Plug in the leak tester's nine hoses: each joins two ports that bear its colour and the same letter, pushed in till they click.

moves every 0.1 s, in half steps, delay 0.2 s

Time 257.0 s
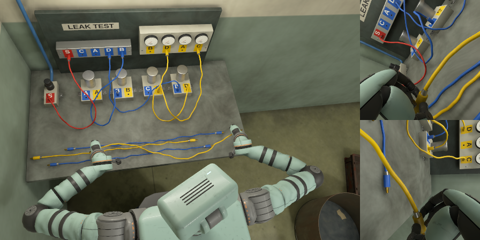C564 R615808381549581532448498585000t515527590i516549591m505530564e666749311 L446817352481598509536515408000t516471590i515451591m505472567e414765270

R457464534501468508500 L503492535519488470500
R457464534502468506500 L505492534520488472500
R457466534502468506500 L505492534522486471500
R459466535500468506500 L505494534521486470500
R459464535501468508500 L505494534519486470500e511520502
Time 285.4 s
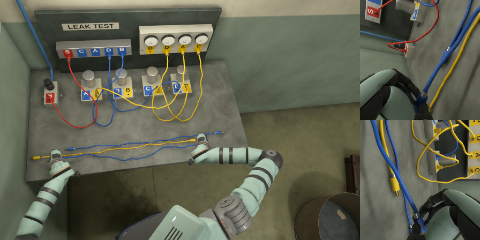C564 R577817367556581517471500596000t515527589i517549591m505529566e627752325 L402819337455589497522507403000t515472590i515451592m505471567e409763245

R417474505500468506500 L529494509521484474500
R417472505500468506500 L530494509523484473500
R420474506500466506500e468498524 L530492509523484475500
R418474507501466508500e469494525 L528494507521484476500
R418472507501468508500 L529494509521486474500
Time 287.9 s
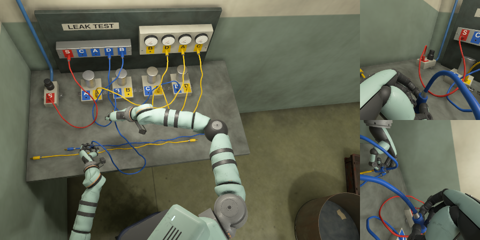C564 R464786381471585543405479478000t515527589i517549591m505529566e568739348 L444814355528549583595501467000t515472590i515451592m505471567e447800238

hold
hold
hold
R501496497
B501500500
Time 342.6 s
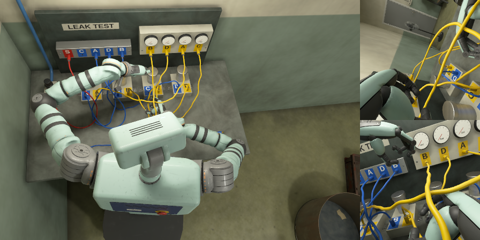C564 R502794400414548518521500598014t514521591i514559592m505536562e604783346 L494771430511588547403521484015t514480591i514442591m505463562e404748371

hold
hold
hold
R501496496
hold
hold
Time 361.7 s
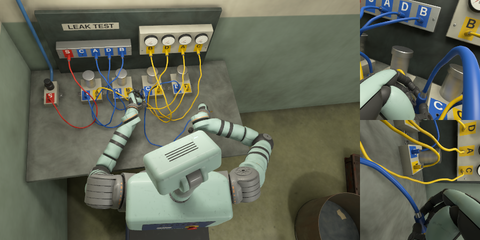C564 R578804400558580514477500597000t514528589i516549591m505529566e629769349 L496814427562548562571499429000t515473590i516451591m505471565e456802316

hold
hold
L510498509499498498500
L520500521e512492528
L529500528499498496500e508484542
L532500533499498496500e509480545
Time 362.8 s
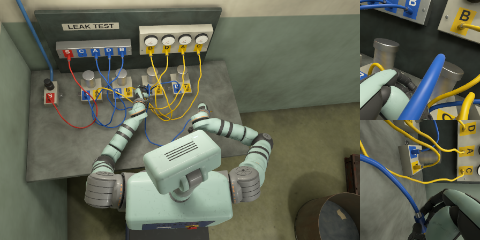C564 R578804400558580514477500597000t514528589i516549591m505529566e629769349 L504816436563547562572496431000t515473590i516451591m505471565e460797327

L499510498
hold
L499504498
hold
hold
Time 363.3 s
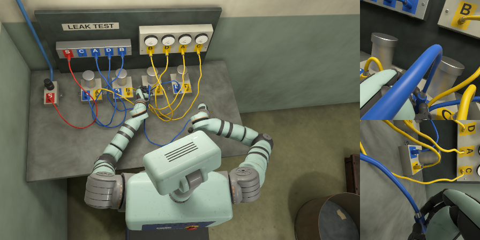C564 R578804400558580514477500597000t514528589i516549591m505529566e629769349 L505819437563547562572496431000t515473589i516451591m505471565e461797327

L499506498499500503500
L500510500499500504500
L500512500502502506500
L499514498504504505500
L497514499501504504500
L497508499501502502500
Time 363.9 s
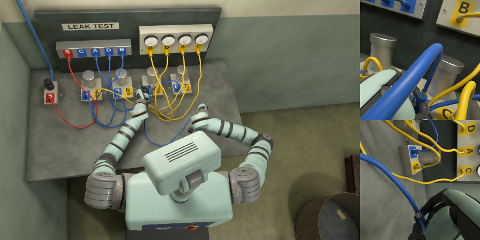C564 R578804400558580514477500597000t514528589i516549591m505529566e629769349 L505820437562548562571499430000t516472589i516451591m505471565e461797328

L499506498
hold
hold
L499500498501502504500t498503502i500500499m501493498
L499494496501504510500t496505502i498492500m501492498
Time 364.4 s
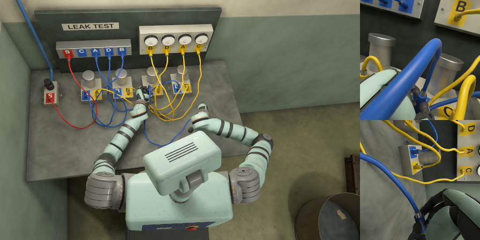C564 R578804400558580514477500597000t514528589i516549591m505529566e629769349 L505821437562549562570501429000t517472589i516451591m505471565e461797328

L499486496500502506500t496505502i498491500m501493498
L499478496497498499500i498492500m500495499
L499474496496496495500i500498500m500496499
L499474496496496495500i500502501
L499482496497498497500i500503500
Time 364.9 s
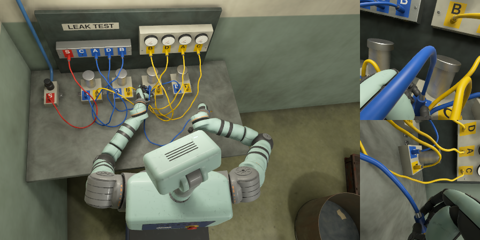C564 R578804400558580514477500597000t514528589i516549591m505529566e629769349 L505818437560551561570502429013t513477591i514442591m506462562e460797328

L499492496499500498500t501499500i500502500m499500500
L497496499m500503500
Lm500503501
L499496498
Lm500501500
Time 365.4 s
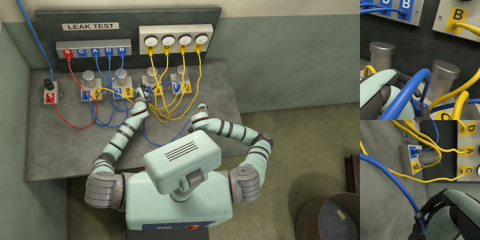C564 R578804400558580514477500597000t514528589i516549591m505529566e629769349 L505815436561551561571500430012t513477591i514445592m505461562e460797328

Li500501500
Lt501496499i501505500
L497496497500502500500
Lt501496500i501505500
Li500505500
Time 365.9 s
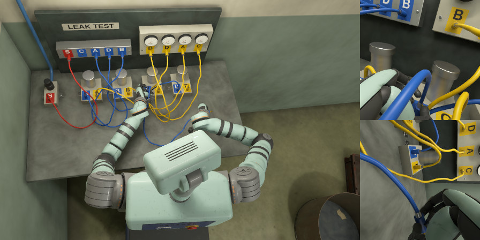C564 R578804400558580514477500597000t514528589i516549591m505529566e629769349 L505815436561551561571500429007t514475591i515447592m505463562e460797328

Lt500498500i500505500
Lt500498500i500505500
Lt500497500i501505500
Lt500500499i500501499
Lt500494497i501506497m500500499
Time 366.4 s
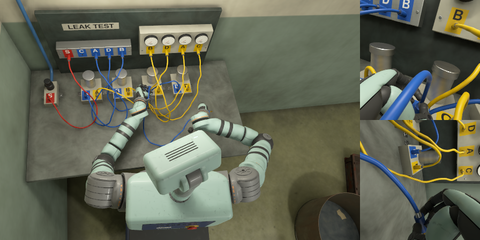C564 R578804400558580514477500597000t514528589i516549591m505529566e629769349 L504815436561551560570500429001t515472591i515454592m505463562e459797328

Lt501490495i502510494m500500497
Lt502487493i503512492
L499498498t501488494i502511493m500500497
L500500500t501492497i502507496m500500497
L499506503t500494498i501506497e496496508
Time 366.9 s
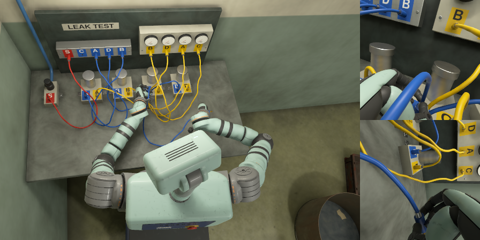C564 R578804400558580514477500597000t514528589i516549591m505529566e629769349 L504815436561551560570500429000t515471590i516455592m505463559e459797328

L499514503t500493497i500507496m500500497e498496507
L496522501t500492496i499508495
L496528501t500490496i501509495m500500498
L496532501t500489495i501510494m500500498
Lt499488495i500512493m500500498
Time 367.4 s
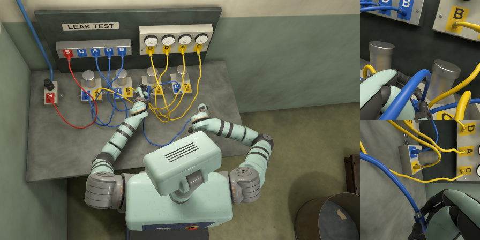C564 R578804400558580514477499597000t514528589i516549591m505529566e629769349 L504816437561551561570500429000t516471590i517455591m506463556e459796328

L496524501t499487495i502513493m500499498
L496512499
L497504497
L497500497
L499496496
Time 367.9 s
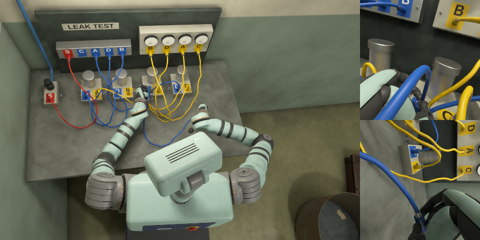C564 R578804400558580514477500597000t514528589i516549591m505529566e629769349 L505818437561551561570500429000t517470590i516455591m506462553e460796329

hold
hold
L499498496t500487493i503513491
R497496499 L496496495t499491495i502509494m500500501
R494488506501496502500 L490490489t498500499i500498497m500501504
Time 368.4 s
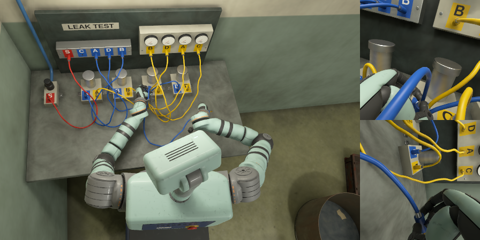C564 R578804400558580514477500597000t514528589i516549591m505529566e629769349 L505817437561551560571500429000t516470590i516455592m506462553e460796328

R489476517501488504500 L478484478t498508501i499489499m500500506
R481464530502480506500 L465470465t498509501i498487499m500501508
R474454541503474508500 L458458457t499509501e452504472
R471448550503468508500 L456454452t499504500e447502467
R471444556505466509500 L458452445t500501499i500499500m500500502e451502462
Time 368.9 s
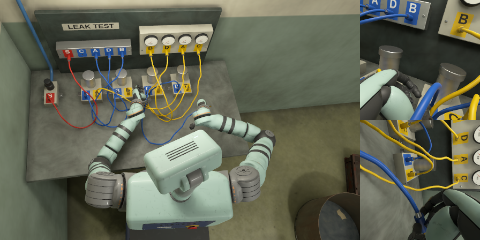C564 R574798407552582522464497593000t514528589i516549591m505529566e631762353 L498812430561551561571500429013t514478591i514443591m506463561e452798322

R471442558505464509500 L462454437e457504453
R471442556503464509500 L468458431500498500500e466506448
R471440556504464511500 L474452429500492500500e483510449
R471440556506464511500 L481444431502488499500
R471442558505464509500 L490436434502480499500
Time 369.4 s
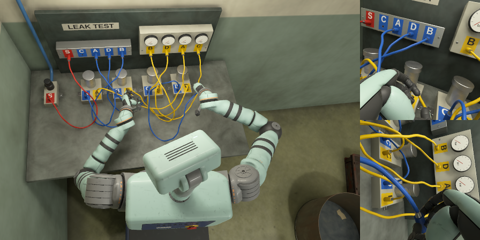C564 R565783424535585540436491576000t514528589i516549591m505529566e632750357 L488800413559552562572500431015t514479590i514441591m506464563e442800309

R473442558503464509500 L497428440500474500500
R476448553503466509500 L497432448500472500500e566522490
R480456547503472509500 L498442456500476500500e558514497
R482466536503478508500 L499454466500482500500e538506506
R486474522503486503500 L499468477500488500500e515500514
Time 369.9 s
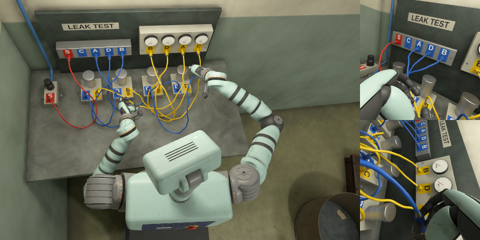C564 R558769440514585550417482552000t514528589i516549591m505529566e629742361 L486783398545551573585500448014t514479590i514441591m506464563e455805303

R492484509503494501500 L498482488500492500500e504500511
hold
L501496497
hold
hold
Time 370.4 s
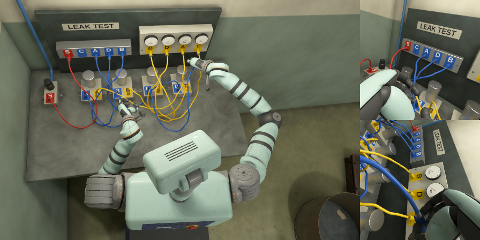C564 R556765443509585552414480546000t514528589i516549591m505529566e627740363 L486779396540551576588500453014t514479590i514441591m506464563e457805304

hold
hold
R499498496
hold
R501498497
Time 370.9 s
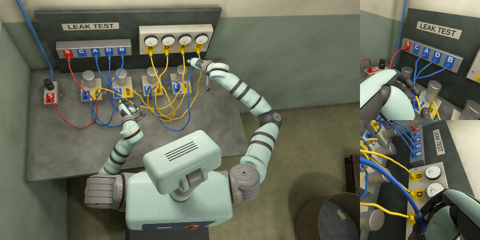C564 R556766443509585552414480547000t514528589i516549591m505529566e627740363 L486779396540551576588500453014t514479590i514441591m506464563e458805304

hold
hold
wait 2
B500500502
B501503509
B504507522
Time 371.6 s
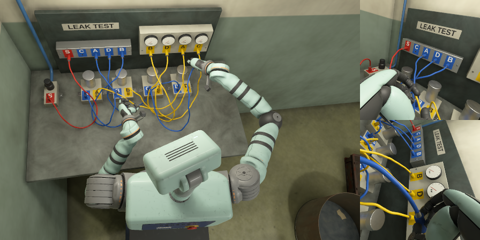C564 R556766443509585552414480547000t514528589i516549591m505529566e627740363 L486779396540551576588500453014t514479590i514441591m506464563e458805304

B506511535
B507514546
B508518555
B510521563
B510522570
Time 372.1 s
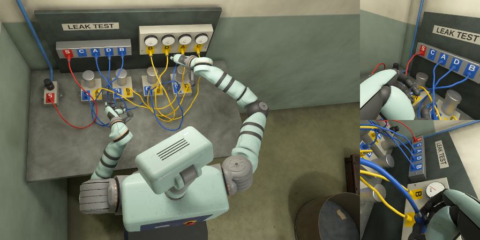C564 R526766448501585553408480534000t514528589i516549591m505529566e608740379 L464779391529552581594500467014t514479590i514441591m506464563e449805296

B510523574
B511524575
B511524574
B510523571
B510521566
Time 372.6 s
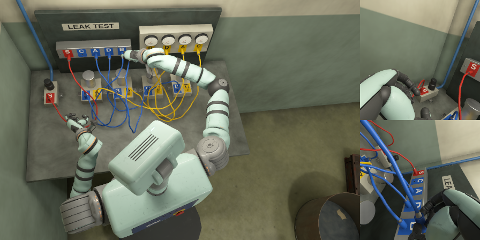C564 R474766445488585551402480510000t514528589i516549591m505529566e575740397 L427779375508551585600500491014t514479590i514441591m506464563e438805282

B509519558
B507516549
B506512538
B504508526
B502504513
